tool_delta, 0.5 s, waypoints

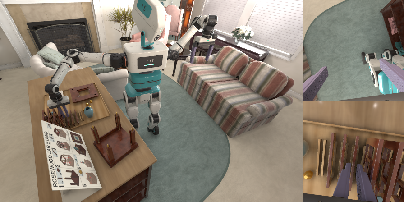R -611 848 727, 0 100 0, -86 0 -50, 14. L 378 450 968, 0 100 0, -93 0 -36, 128. Base. Camera 1716, 4 67 74, 100 -6 0

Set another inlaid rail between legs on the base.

R500500535499499500500 L500499500 B500500500
